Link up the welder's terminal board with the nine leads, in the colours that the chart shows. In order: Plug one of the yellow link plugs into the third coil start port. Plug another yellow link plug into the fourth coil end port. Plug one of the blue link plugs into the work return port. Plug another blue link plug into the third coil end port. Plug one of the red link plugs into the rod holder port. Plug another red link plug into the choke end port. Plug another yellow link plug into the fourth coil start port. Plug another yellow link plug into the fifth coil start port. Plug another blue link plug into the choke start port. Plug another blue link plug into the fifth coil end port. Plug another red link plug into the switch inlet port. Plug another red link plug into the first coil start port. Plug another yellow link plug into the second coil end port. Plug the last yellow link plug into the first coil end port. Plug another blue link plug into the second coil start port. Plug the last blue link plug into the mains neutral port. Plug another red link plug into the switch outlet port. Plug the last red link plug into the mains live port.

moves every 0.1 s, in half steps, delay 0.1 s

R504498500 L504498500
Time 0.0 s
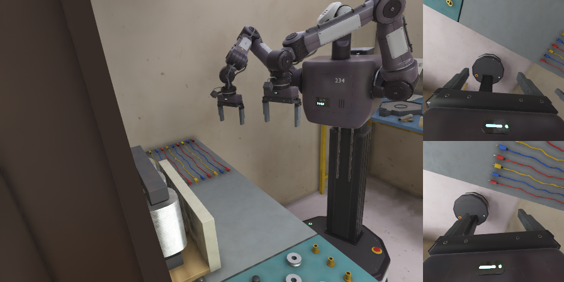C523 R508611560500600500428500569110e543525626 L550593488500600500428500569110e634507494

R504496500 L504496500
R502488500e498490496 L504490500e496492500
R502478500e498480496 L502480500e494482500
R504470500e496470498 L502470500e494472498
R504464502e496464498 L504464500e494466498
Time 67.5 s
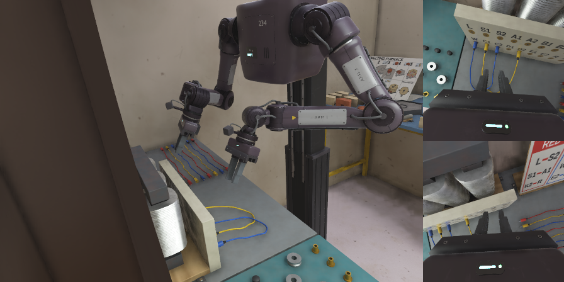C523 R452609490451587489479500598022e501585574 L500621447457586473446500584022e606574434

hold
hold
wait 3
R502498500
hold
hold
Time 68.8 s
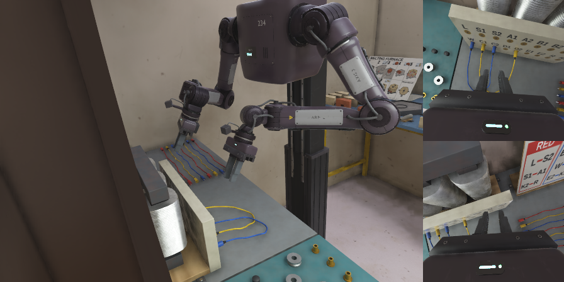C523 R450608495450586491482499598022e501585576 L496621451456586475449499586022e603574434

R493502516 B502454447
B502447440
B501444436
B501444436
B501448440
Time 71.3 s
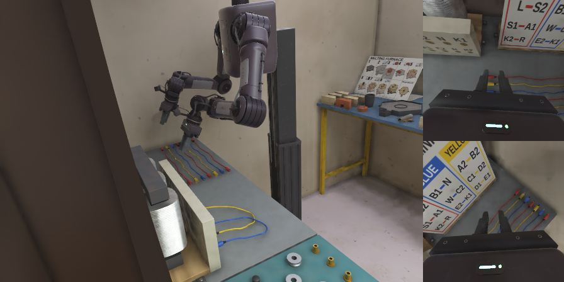C523 R421613595453587516532500595022e503583646 L450627528454586479458500591022e521571468

R481522545500518502500 L500524508500464500500
R483524543500518500500 L500522506500464500500
R483524541500518500500 L498522506500466500500
R483526539500518500500 L500522506500466500500
R485526536500518500500 L502522504500464500500
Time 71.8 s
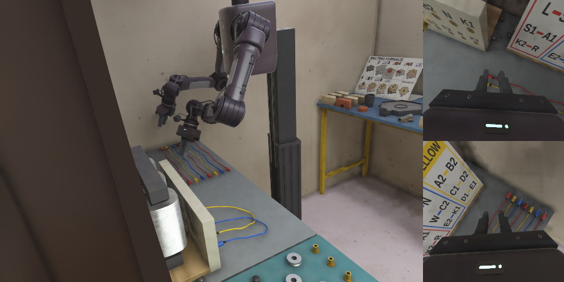C523 R415620606456586525548500588022e500580653 L449634530464586465430500571022e505571475

R487528534500516500500 L502522502500464500500
R487530534500516500500 L502522502500466500500
R487530532500518502500 L504522502500466500500
R487530530500518502500 L506524502502464500500
R489532528500518500500 L504524502502464500500
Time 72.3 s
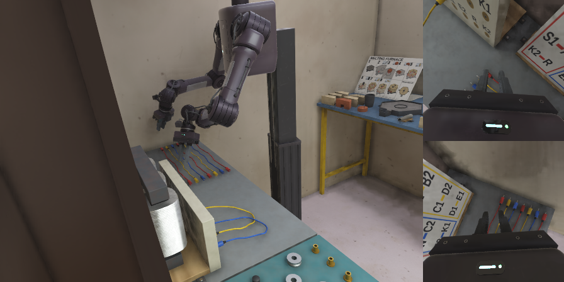C523 R411629616461586532563500578022e496576658 L449641531478586454410500543022e500574485

R491534526500518500500 L506524500500466500500
R493536524500516500500 L506522500500466500500
R491534524500518500500 L506522500500466500500
R493536522500518500500 L504524500500466500500
R495538518500516502500e476492495 L504524500500466500500
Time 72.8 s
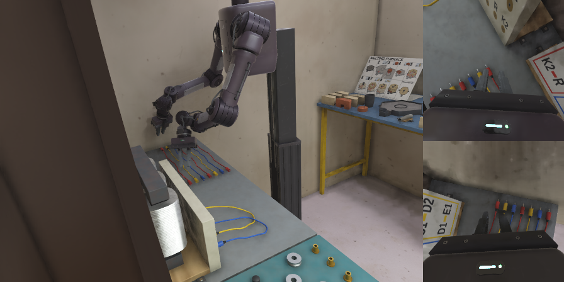C523 R407639624467587538575499566022e492575658 L450648531495586450401500510022e501577495

R495538518500518502500e476494493 L506522500500464500500
R495540518500518500500e480498487 L506522500502464500500
R496542514498516500500 L506522500502466502500
R496540514500516500500 L506522500500466502500
R500536510500516500500 L506520502500470500500
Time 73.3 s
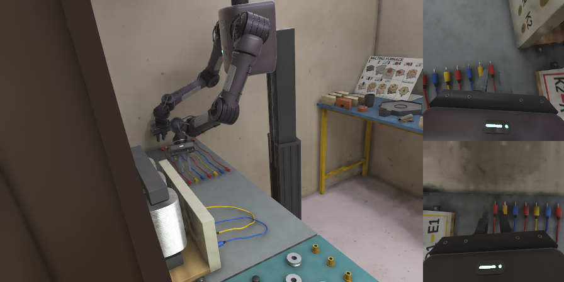C523 R405651629474587543585500552022e487574656 L451655531512587452403500476022e502580507

R498530508500514500500 L506518502500476500500
R500522506500510500500 L504512500500482500500
R502514502500506502500 L502506500500488502500
R502506500 L502502500500492502500
R502502500 L504500498
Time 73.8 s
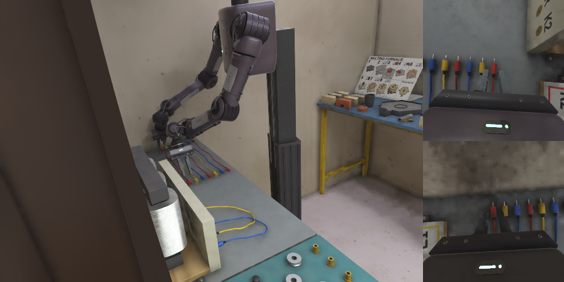C523 R405658631478586545590500543022e485574652 L451659532521587455409500458022e503581516

R502500500500500500500
hold
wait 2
R502496498
L502498496
R504496498
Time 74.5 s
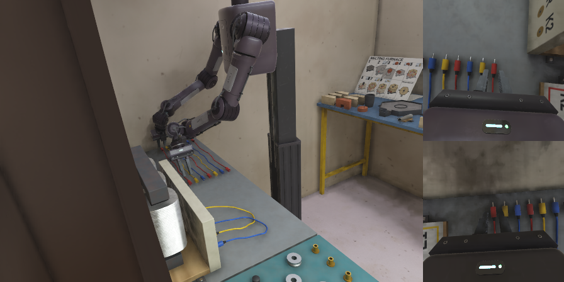C523 R404659631478586545590500543022e484574652 L451659532521587455410500457022e503581516

hold
hold
hold
R500510502 L504508492
R498522504 L506520486
R496526506 L506526486
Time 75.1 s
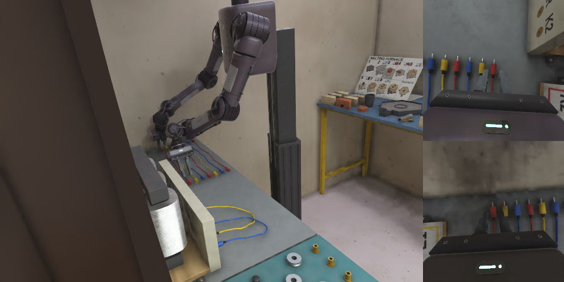C523 R404660632478586545590500543022e484574652 L451660531521587455410500457022e503581516

R498528506 L504528488
R500522504 L506522492
R502514502 L506514496
R502506500498500500500 L502508496
R502502498
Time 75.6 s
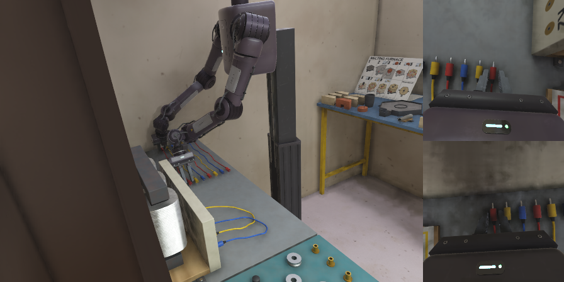C523 R403667633478586545590500543022e482574649 L452666529522587455410500457022e506582521

hold
R502502498
hold
L502500498500500500500
R502502498500500500477 L502500498500500500477
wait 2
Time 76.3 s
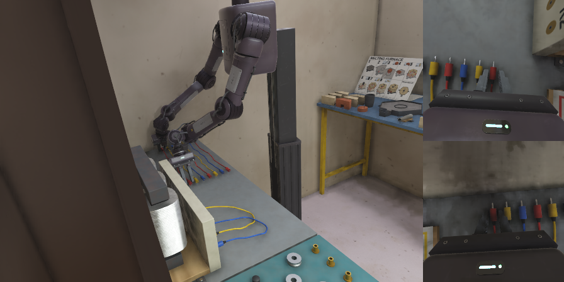C523 R403667633479587545590500543023e482574649 L452667529521587455410500457022e506582521

hold
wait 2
R502498500 L502498498
R502480498500494500500 L500478498500506500500
R502456496500488500500 L498452498500514500500
R504430494500482500500e513490540 L496424500500522500500e477492417
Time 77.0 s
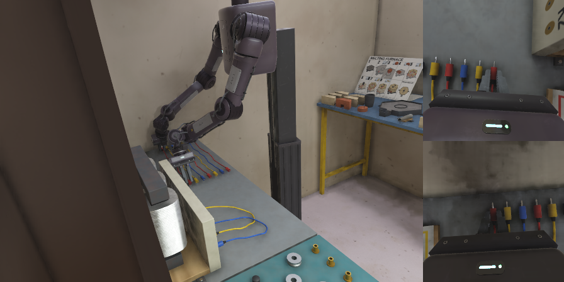C523 R403665633478587544589500545013e482574650 L452665529521587454409500459013e506582519

R506412492500476500500 L498408500500526500500e471482397
R515410480502472500500 L504410494500532498500e477474403
R527416463502470500500 L508420490500534498500e487474418
R540432447500472500500 L513438484500536498500e504480428
R550450434500474500500 L517454479500536500500e512484438
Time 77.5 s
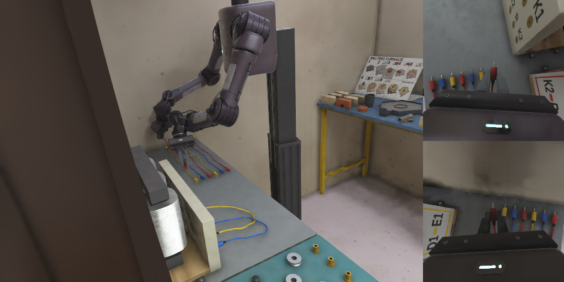C523 R406644628468587538576500565013e490572661 L452643528507587451401500485013e501577494

R558464426502476500500 L517464475500536500500
R560468424500478500500 L515468474500536500500
R560470424500478500500 L517470475500536500500
R562472426500478500500 L519470477500536500500
R562470426500478500500 L517470477500536500500
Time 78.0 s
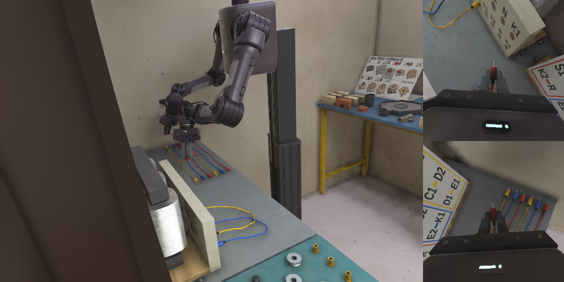C523 R421633609460587529559500581013e497575661 L456633522490587451402500520013e505571477

R560470426500478500500 L517472477500536500500
R552474434500480500500 L517476479500532500500
R542478447500484500500 L515480484498526500500
R531486463500488498500 L510484490498518500500
R519492479500492500500 L506490496500510500500
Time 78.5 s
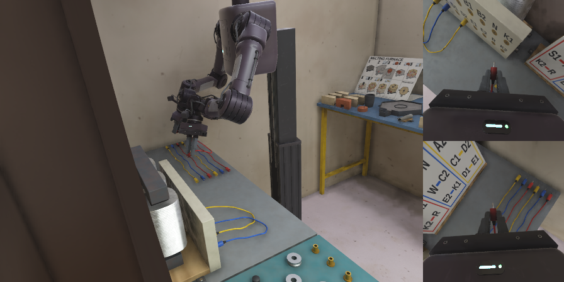C523 R436626590454586521542500591013e498577657 L460626516475587457413500550013e510564464

R510496492 L504496500500504500500
R502498500500500500500
hold
L502498500
hold
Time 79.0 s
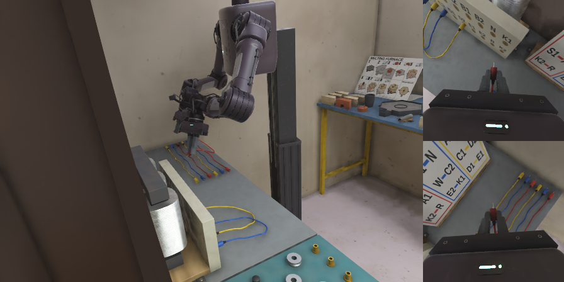C523 R439625587454587520539500592013e498578656 L461625515473587458416500554013e511563462

hold
hold
R502500502 L502500502
hold
R502500502
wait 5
B497504505
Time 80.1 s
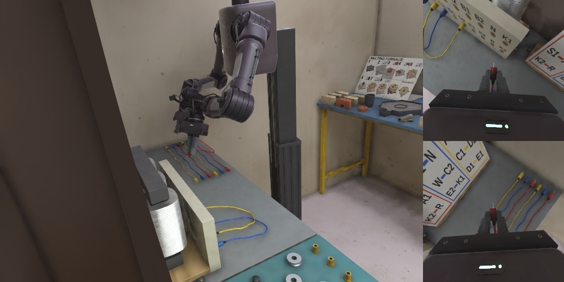C523 R439625587454587520539500592013e498578656 L461625516473587458416500554013e511563462

B490514519
B482525536
B477531546
B478530543
B485521530
